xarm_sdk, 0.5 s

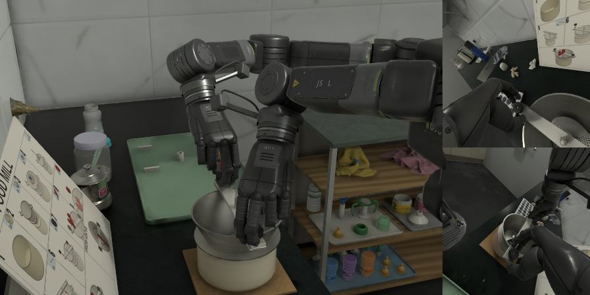R 522 -80 155, 0 0 -100, -16 99 0, 34, tips 15 22 124, 24 71 125, 6 71 125, -10 40 66, -21 39 60. L 522 117 156, 1 -1 -100, -55 -83 0, 34, tips 16 -22 124, 24 -71 125, 7 -71 125, -10 -40 66, -21 -39 60. Base. Camera 739 738 589, -23 -88 -41, -97 26 -1
right.set_servo_cartesian([521.7, -80.5, 155.0, 179.8, 0.0, -170.9])
right.set_gripper_position(300)
right.move_thumb(14.9, 22.4, 124.3)
right.move_index(23.7, 71.0, 125.5)
right.move_middle(5.9, 71.5, 125.3)
right.move_ring(-10.2, 40.3, 66.1)
right.move_little(-21.5, 38.6, 59.9)
left.set_servo_cartesian([521.6, 116.5, 156.1, 179.8, -0.5, -33.6])
left.set_gripper_position(304)
left.move_thumb(15.5, -22.0, 124.3)
left.move_index(24.1, -71.4, 125.3)
left.move_middle(6.5, -71.3, 124.8)
left.move_ring(-9.7, -39.8, 65.8)
left.move_little(-21.0, -38.9, 59.7)
base.move(0.0, 0.0, 0.0)

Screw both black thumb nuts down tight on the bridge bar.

right.set_servo_cartesian([520.9, -79.5, 155.2, 179.8, -0.2, -143.3])
right.move_thumb(14.9, 21.8, 124.3)
right.move_ring(-10.3, 40.4, 65.4)
right.move_little(-21.2, 38.6, 60.0)
left.set_servo_cartesian([520.5, 116.7, 155.5, 179.8, -0.2, -6.0])
left.set_gripper_position(305)
left.move_thumb(15.6, -21.9, 124.3)
left.move_index(24.1, -71.5, 125.3)
left.move_middle(6.5, -70.9, 124.8)
left.move_ring(-9.9, -40.7, 65.1)
left.move_little(-20.8, -39.3, 59.6)
